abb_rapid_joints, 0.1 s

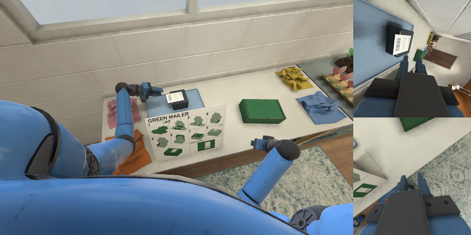R joints 26 -8 127 11 -96 -23, 425 -339 146, 42 0 -91, 0 -100 0, 30. L joints 25 20 79 62 -86 12, 624 249 175, 49 -74 -45, 25 -38 89, 22. Torso joints 687. Base. Head 13 60. Camera 95 16 836, 49 12 -87, 23 -97 0
T_ROB_R: MoveAbsJ [26.0,-8.5,127.4,10.6,-96.0,-22.8], vmax, fine, tool0;
T_ROB_R: g_MoveTo 30.5;
T_ROB_L: MoveAbsJ [24.6,20.0,79.0,62.1,-86.3,12.1], vmax, fine, tool0;
T_ROB_L: g_MoveTo 22.4;
Set_torso [687.1];
Set_base [0.0,0.0,0.0];
Set_head [13.5,59.9];

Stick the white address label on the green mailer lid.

T_ROB_R: MoveAbsJ [26.0,-8.5,127.3,10.6,-96.0,-22.8], vmax, fine, tool0;
T_ROB_L: MoveAbsJ [25.8,20.2,69.0,67.8,-82.1,2.5], vmax, fine, tool0;
Set_base [0.0,0.3,0.0];
Set_head [13.3,59.9];
